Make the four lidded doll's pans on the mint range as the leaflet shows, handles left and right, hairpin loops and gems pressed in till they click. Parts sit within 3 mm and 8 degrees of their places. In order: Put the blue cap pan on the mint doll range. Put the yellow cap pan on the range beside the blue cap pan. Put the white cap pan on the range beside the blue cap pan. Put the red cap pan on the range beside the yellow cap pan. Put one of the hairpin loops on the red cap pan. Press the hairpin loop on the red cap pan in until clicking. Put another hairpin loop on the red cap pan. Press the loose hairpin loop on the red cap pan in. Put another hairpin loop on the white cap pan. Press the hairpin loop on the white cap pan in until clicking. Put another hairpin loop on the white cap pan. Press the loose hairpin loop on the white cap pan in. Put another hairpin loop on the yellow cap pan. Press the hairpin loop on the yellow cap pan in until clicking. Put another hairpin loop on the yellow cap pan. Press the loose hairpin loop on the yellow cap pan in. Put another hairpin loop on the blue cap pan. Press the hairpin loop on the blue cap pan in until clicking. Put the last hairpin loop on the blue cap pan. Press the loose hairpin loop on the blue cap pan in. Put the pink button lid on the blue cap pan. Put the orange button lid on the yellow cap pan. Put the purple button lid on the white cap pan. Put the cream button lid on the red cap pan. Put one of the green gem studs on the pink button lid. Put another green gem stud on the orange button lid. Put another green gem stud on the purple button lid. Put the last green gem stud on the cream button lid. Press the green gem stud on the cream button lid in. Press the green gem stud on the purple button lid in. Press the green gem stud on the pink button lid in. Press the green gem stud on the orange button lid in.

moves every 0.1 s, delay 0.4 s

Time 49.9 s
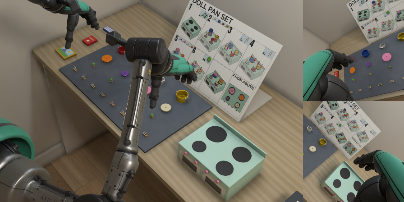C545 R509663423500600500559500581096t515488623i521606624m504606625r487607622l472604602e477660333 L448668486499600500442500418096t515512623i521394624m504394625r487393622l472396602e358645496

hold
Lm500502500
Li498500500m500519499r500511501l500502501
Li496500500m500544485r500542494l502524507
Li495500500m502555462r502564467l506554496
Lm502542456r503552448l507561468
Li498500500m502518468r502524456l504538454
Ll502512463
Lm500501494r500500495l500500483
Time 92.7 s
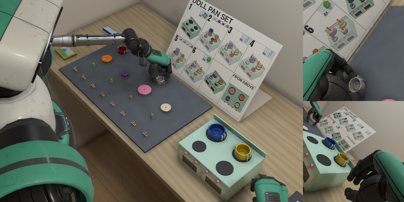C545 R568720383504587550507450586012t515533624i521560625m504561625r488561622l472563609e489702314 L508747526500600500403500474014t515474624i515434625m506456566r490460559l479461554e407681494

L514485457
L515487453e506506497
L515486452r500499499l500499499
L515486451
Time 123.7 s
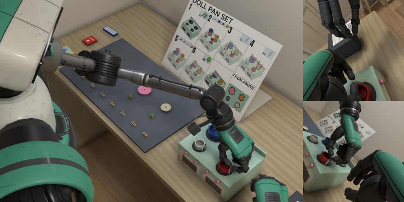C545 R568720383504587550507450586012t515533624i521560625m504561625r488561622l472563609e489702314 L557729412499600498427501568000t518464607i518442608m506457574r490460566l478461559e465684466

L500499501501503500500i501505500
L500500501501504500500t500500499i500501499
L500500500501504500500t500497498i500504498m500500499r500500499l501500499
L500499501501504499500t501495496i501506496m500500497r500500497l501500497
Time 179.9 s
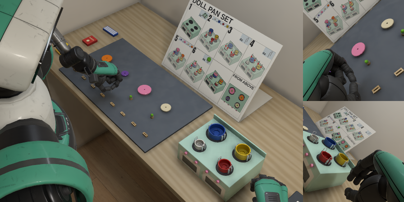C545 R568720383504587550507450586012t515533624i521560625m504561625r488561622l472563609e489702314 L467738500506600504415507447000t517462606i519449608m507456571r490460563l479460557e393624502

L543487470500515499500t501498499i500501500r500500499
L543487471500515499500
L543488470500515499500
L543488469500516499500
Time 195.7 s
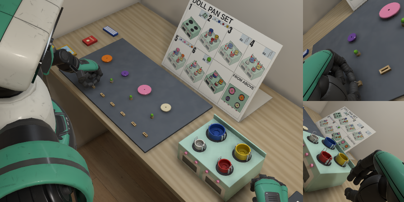C545 R568720383504587550507450586012t515533624i521560625m504561625r488561622l472563609e489702314 L445750521505600505429507430000t518462606i519448608m506456571r490459563l479461557e389628501

L500498500
L500493499
L501487499500502500500
L504479497500506500500
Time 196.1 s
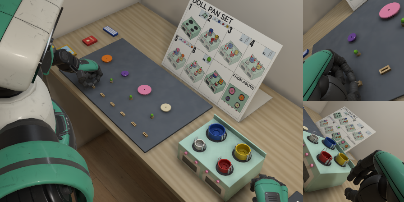C545 R568720383504587550507450586012t515533624i521560625m504561625r488561622l472563609e489702314 L445750521505600505429507430000t517461606i519448608m506456570r490459563l479460557e389628501

L512476491500510500500
L525479482500513500500
L535483474499514499500
L541486471499515499500
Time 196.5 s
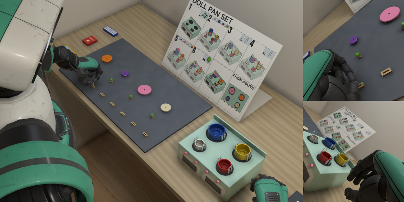C545 R568720383504587550507450586012t515533624i521560625m504561625r488561622l472563609e489702314 L445747520505600505427507432000t517461606i519448608m506456570r490459563l479460557e387627500

L543488469500516499500
L544489468500516499500
L544488468499515499500
L544488468499515499500
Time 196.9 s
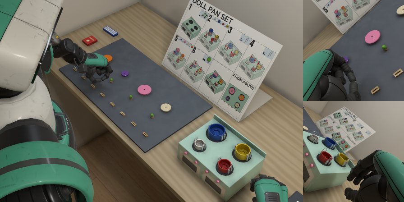C545 R568720383504587550507450586012t515533624i521560625m504561625r488561622l472563609e489702314 L459737510507600503414507449000t517461606i519448608m506456570r490459563l479460557e388621499

L544488468500516499500
L545487469500516499500
L545487470500515498500
L543488472500513498500
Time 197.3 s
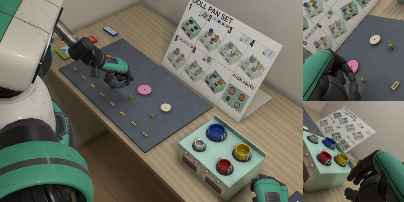C545 R568720383504587550507450586012t515533624i521560625m504561625r488561622l472563609e489702314 L476733498507600501406507468000t517461606i519448608m506456570r490459563l479460557e392624502

L541488473500513499500e497578493
L541488471500515499500e512575488
L545487467500517498500
L545489466500516499500
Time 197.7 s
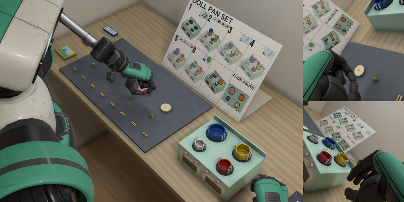C545 R568721383504587550507450586012t515533624i521560625m504561625r488561622l472563609e489702314 L495729484508600500401508490000t517461606i519448608m506456570r490459563l479460557e398636505

L545489467500516499500
L544490467500516499500
L544492467500515499500
L544494467500515499500
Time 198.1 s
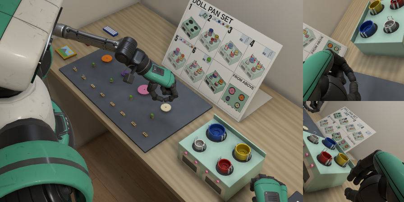C545 R568720384504587550507450586012t515533624i521560625m504561625r488561622l472563609e489702314 L513724471508600497401508513000t517461606i519448608m506456570r490459563l479460557e402668500

L544496467500515499500
L544498467500515499500
L544500468500515499500
L544500469500515499500
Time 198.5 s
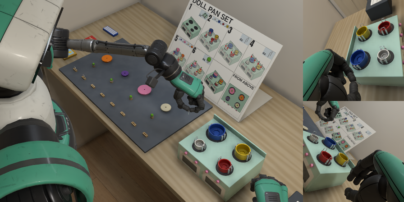C545 R568720383504587550507450586012t515533624i521560625m504561625r488561622l472563609e489702314 L532720456507600495407508535000t517461606i519448608m506456570r490459563l479460557e424682493

L540501471500513499500
L533506476500510498500
L524511483500508499500
L513514492500504499500
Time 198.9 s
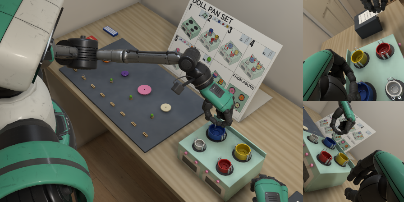C545 R568720383504587550507450586012t515533624i521560625m504561625r488561622l472563609e489702314 L554719440505600493420508559000t517461606i519448608m506456570r490459563l479460557e453684479

L504514498
L500509501
hold
hold
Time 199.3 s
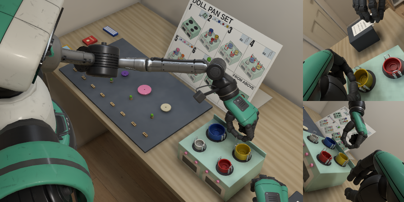C545 R568721383504587550507450586012t515533624i521560625m504561625r488561622l472563609e489702314 L564722432505600492428509569000t517461606i519448608m506456570r490459563l479460557e464681470

L499501502500500500500
L499502502500501501500
L499503502
L499504500
L499505500
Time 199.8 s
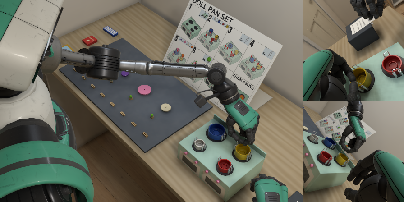C545 R568720383504587550507450586012t515533624i521560625m504561625r488561622l472563609e489702314 L565725432506600492428510569000t517461606i519448608m506456570r490459563l479460557e464682468

L500504500
L500502500
hold
hold
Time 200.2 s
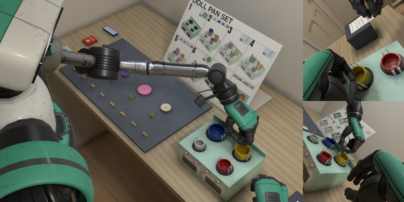C545 R568720383504587550507450586012t515533624i521560625m504561625r488561622l472563609e489702314 L564726432505600492428509569000t517461606i519448608m506456570r490459563l479460557e465682468

hold
Lt500499499i500501500
Lt499500500i500501500
Lt500501500i500499500
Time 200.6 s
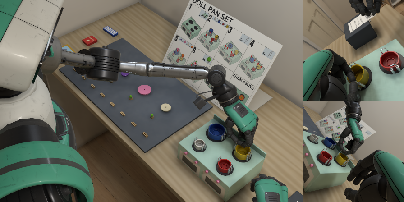C545 R568720383504587550507450586012t515533624i521560625m504561625r488561622l472563609e489702314 L564728432505600492428509569000t517461606i519448608m506456570r490459563l479460557e465683468

Lt500502500i500498500
Lt501503500i500497500
hold
Lt500501500i499497500m500500501r500500501l500500501
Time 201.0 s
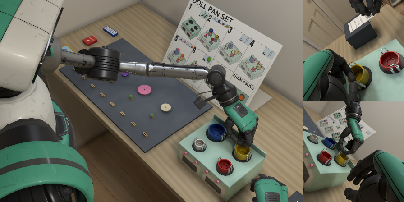C545 R568720383504587550507450586012t515533624i521560625m504561625r488561622l472563609e489702314 L564728432505600492428509569000t517462606i519448608m506456570r490459563l479460557e465683468

Lt500499500m500500502r500500502l500500502
hold
L499500501i500499500m500500502r500500502
Lm500500502l500501501
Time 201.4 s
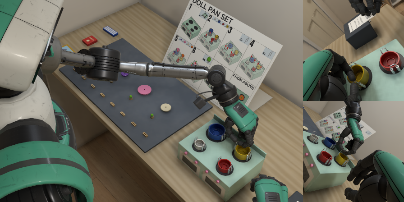C545 R568720383504587550507450586012t515533624i521560625m504561625r488561622l472563609e489702314 L564728432505600492428509569000t518465606i519445608m506456570r490459563l479460557e465683468

L499499501m500500502
L499499501
L499499501r500500501
L499497500
L499494500
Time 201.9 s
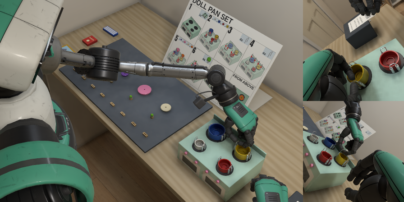C545 R568720383504587550507450586012t515533624i521560625m504561625r488561622l472563609e489702314 L564728433505600492428509569000t518464606i519443608m506456573r490459565l478461559e464683468

L500493501501501500500t500495500i501505500
L500495501502502500500
L500497500502503501500i501505500
L500498500502503502500t500499500i500501500
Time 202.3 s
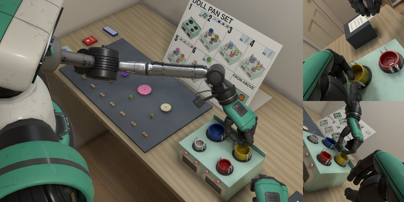C545 R568720383504587550507450586012t515533624i521560625m504561625r488561622l472563609e489702314 L564727433505600492428509569000t518464606i519443608m506456574r490459566l478461559e464683468

L500499500502503501500t500498498i500503498r500500499
L500500500502504501500t500498498i500503498m500500497r500500497l501499498
L500500500502504501500t501496497i501505497l501500497
L500499500503503501500t500498499i500503499m500500497r500500497l501500497
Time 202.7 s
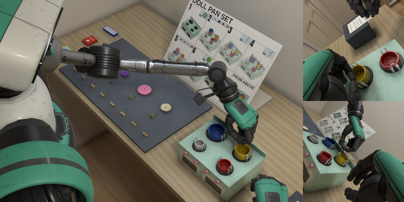C545 R568720383504587550507450586012t515533624i521560625m504561625r488561622l472563609e489702314 L564725433503600494430507572000t518460607i520447609m506456574r490459566l478461559e465681469

L500499500503503501500m500500497r499500497l500500498
L500499500502503501500i500502499m500500497
L500499500501502501500r500499498l500499499
Lr500499499
